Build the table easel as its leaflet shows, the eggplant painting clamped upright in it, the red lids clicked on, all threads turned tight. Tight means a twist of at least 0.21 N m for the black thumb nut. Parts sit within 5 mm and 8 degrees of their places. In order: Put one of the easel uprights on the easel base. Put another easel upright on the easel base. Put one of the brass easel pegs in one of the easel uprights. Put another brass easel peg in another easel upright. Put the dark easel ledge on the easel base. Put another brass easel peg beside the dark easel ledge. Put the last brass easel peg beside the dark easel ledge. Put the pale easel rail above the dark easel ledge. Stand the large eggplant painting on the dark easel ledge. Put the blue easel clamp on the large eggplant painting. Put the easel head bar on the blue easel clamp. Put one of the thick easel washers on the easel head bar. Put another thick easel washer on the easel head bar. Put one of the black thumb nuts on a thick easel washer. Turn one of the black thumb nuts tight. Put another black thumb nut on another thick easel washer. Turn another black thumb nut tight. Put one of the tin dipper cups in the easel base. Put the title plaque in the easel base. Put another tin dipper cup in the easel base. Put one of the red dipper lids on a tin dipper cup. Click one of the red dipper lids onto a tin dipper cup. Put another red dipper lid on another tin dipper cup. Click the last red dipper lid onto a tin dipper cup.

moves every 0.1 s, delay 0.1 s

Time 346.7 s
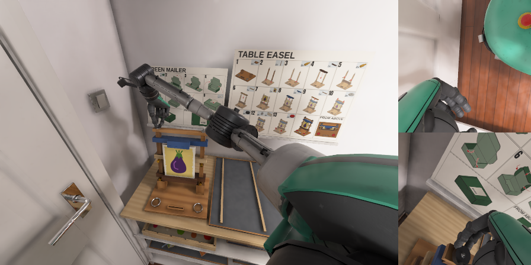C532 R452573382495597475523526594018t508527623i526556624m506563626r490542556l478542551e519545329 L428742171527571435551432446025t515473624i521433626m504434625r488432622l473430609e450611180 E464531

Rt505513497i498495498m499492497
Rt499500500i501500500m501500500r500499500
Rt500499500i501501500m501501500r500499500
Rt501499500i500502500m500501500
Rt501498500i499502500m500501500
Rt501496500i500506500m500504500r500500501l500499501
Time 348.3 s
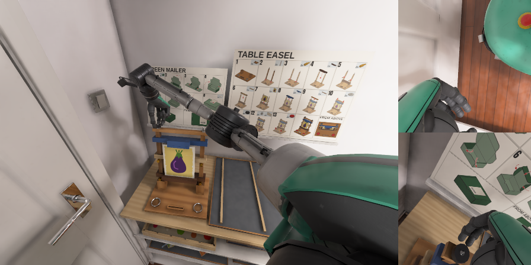C532 R452573382495596474522526594034t515523625i524571625m506572625r490540566l478539559e520545329 L428742172527571435551432446025t515473624i521433626m504434625r488432622l473430609e450611180 E464531

R501501499501465507500t501509498i500497500m500497499r500500499l501500499
R502500500501456508500t500499500i500501500m501500500r499500500l501500500e533509507
R501500500501457508500t500504499i500497499m500497499r500500499
R500499500501472506500t499496501i500499500m500500501r500500501l500500501
R500500500500489503500
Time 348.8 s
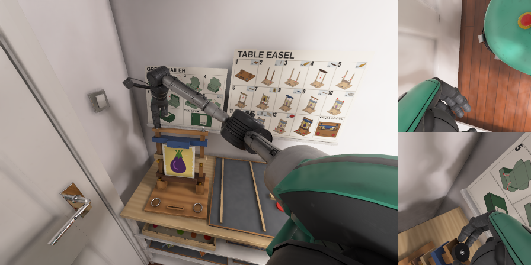C532 R452573382500597475457523587028t515527624i524569625m506569625r490540565l479539559e532550332 L428742172527571435551432446025t515473624i521433626m504434625r488432622l473430609e449611180 E464531

hold
hold
Rt500502500i500499500m500497500
Rt500505500i500496500m500494500
Rt500505500i500496500
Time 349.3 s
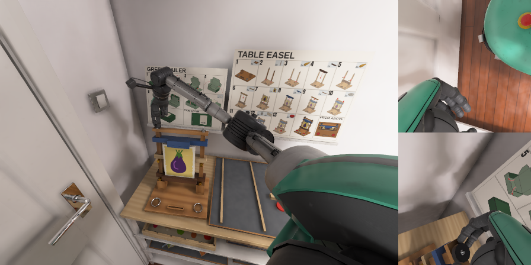C532 R452573382500597475455523587027t515526624i524568625m506567626r490540566l479539560e533550332 L428742172527571435551432446025t515473624i521433626m504434625r488432622l473430609e449611180 E464531

Rt500505500i500496500
Rt500506498i499498499m500496498
Rt502522493i498491497m500489495r500500498l500500498
Rt504536484i498483494m499482491r500500497l501500497
R500499500t505541480i498480493m499479490r500500497
Rr500500497l501501497
Rr500500497
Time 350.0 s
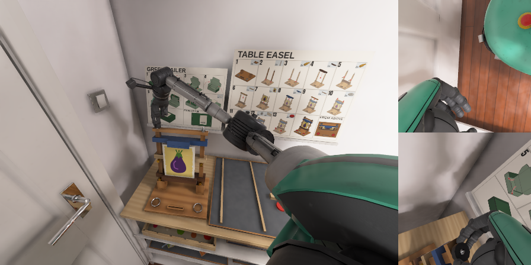C532 R452573382500597475455523587020t514530624i525565625m507565625r490540563l479539556e533550332 L428742172527571435551432446025t515473624i521433626m504434625r488432622l473430609e449611180 E464531

Rt506539481r500500497l500500498
Rm498479490r500500497l500500498
hold
Ri496480492r500501497l500501498
hold
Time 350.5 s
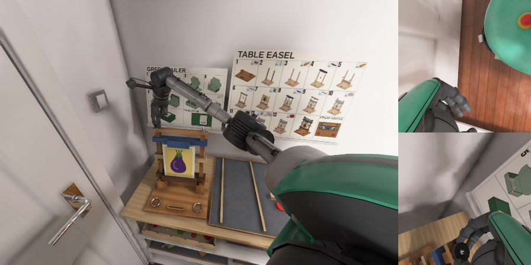C532 R452573382500597475455523587020t514530624i525565625m505564625r490540559l479540553e533550332 L428742172527571435551432446025t515473624i521433626m504434625r488432622l473430609e450611180 E464531

hold
R500498500t508539480r499501499l500501499
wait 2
R500498500500511498500r500501499
R500498500499523496500
R499498499499528495500
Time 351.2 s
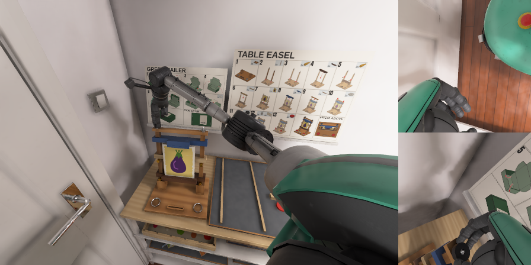C532 R452573382498597474470524592020t513530624i524564624m505565625r490542556l478542552e531549332 L428742172527571435551432446025t515473624i521433626m504434625r488432622l473430609e449611180 E464531

R499498499500526494500
R500498500500516496500
hold
Rt514539481i496484494m499476489r500501499l500500499
hold
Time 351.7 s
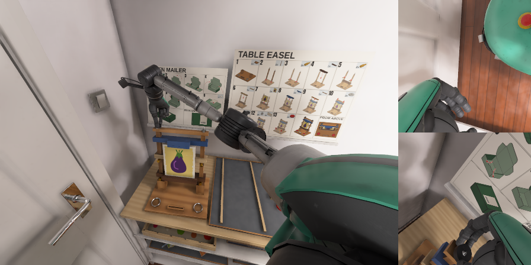C532 R452573382497597474494526597019t509530623i524561624m504567625r490543556l478542551e526548331 L428742172527571435551432446025t515473624i521433626m504434625r488432622l473430609e450611180 E464531

Rt515539480
hold
R501498500500506499500t514539480i498482492m506481490
R501498500499517497500
R500498500499520496500
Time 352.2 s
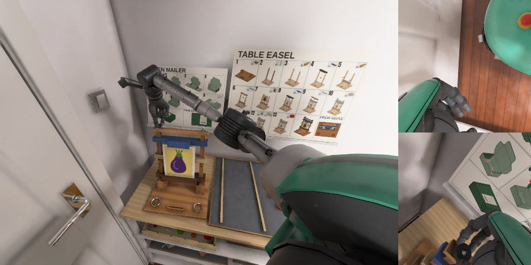C532 R452573382496596474505526596017t510531623i525562624m501564625r490543556l478542551e524547330 L428742172527571435551432446025t515473624i521433626m504434625r488432622l473430609e449611180 E464531

R499498500500512497500
hold
Rt517538480i495482492m503478489
hold
Rt510523492i497490496m504486494
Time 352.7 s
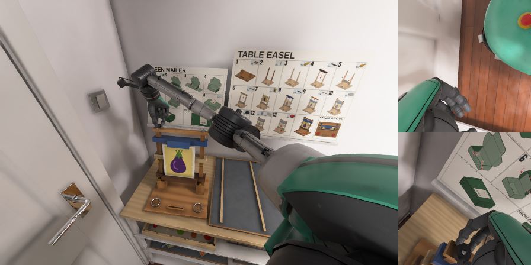C532 R452573382496597474515526595016t509532623i525561624m499563624r490543556l478542551e521546330 L428742172527571435551432446025t515473624i521433626m504434625r488432622l473430609e450611180 E464531

Rt501502500i500499500m503499500
Rt500499500i500501500m501502501
Rt500499500i500501500m500502500
Rt500499500i500502500m500502500
Rt500498500i500502500m501502500
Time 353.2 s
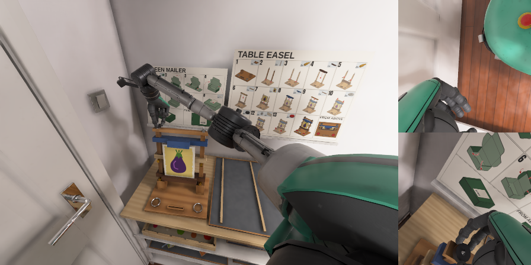C532 R452572382496597474516526595022t508529623i526564625m501567625r490543556l478542551e521546330 L428742172527571435551432446025t515473624i521433626m504434625r488432622l473430609e450611180 E464531

Rt503492500i500507500m502507500r500499502l500499501
Rt505493501i498508501m503507500r500498506l501498505
Rt505496501i498505501m503504500r500499504l501499504
Rm503499500r500497504l500500504
Rt502500500r500498504l500499504
Rm502498500l501499504
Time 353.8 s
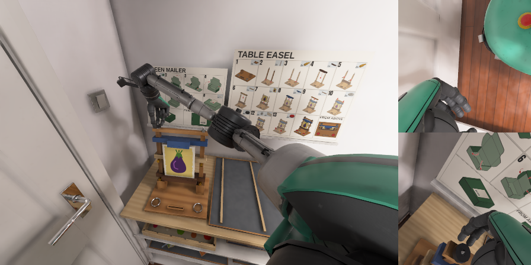C532 R452572382496597474516526595035t514522624i524572626m505573625r490540561l478540556e521546330 L428742172527571435551432446025t515473624i521433626m504434625r488432622l473430609e450611180 E464531

Rt501500500
Rr500500502
Rl500500501
Rr500501501
R500499500t500498500i500502500m500502500r500501501
R501497500t500497500i500503500m500503500
R501494501
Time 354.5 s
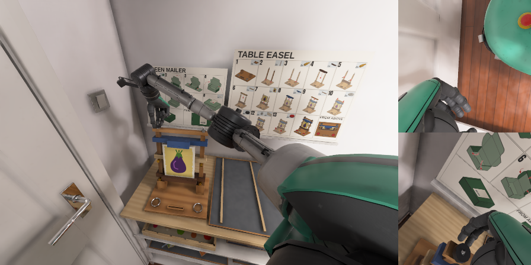C532 R452572382496597474516526595036t515521624i524572626m506572626r490540566l479539560e521545330 L428742172527571435551432446025t515473624i521433626m504434625r488432622l473430609e450611180 E464531

R502487503500500502500
R504480503500498504500
R510471503500495508500
R516464503499493513500e528495507
R524459502499489520500e542501508
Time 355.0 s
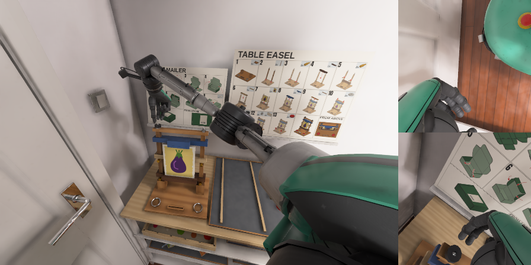C532 R455562383488596474509527596040t514519624i524574626m507574626r490540566l479539560e528543332 L428742172527571435551432446025t515473624i521433626m504434625r488432622l473430609e450611180 E464531

R531458500499485525500e551508506
R538464499500482527500
R543471498500481527500
R547483497501479526500
R550496496502478524500
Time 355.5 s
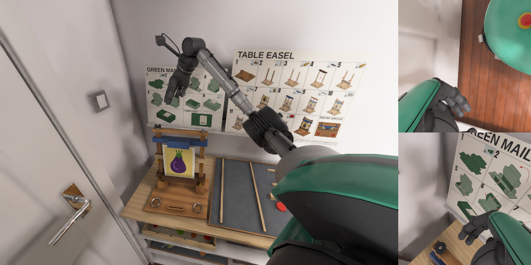C532 R472542382456582465468522592040t515519624i524574626m507574626r490540566l479539560e556551332 L428742172527571435551433446025t515473624i521433626m504434625r488432622l473430609e449611181 E464531

R552510495503479520500
R552521494504480516500
R551530492504482511500
R549537491505484507500
R546541490506486504500
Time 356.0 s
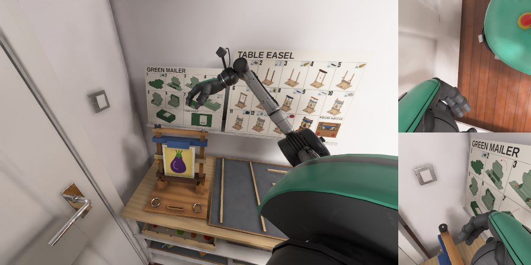C532 R499551379447571453434500575040t514519624i524574626m507574626r490540566l479539560e580562320 L428742172527571435551432446025t515473624i521433626m504434625r488432622l473430609e449611181 E464531

R544544489506487502500
R543545487506488500500e518518478
R543545486506489499500
R542546485506490498500
R542545484506490497500
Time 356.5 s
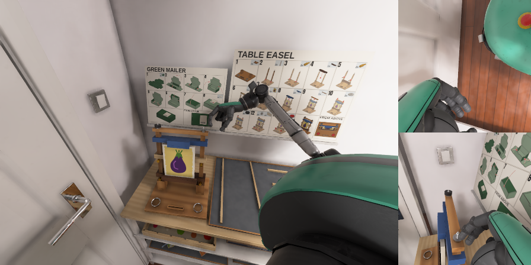C532 R523573372455576453420489559040t514519624i524574626m506574626r490540566l479539560e590571307 L428742172527571435551432446025t515473624i521433626m504434625r488432622l473430609e449611180 E464531

R542545483507491497500
R542545482507491496500
R543544480507491496500
R543543479507492496500
R544542478507492495500
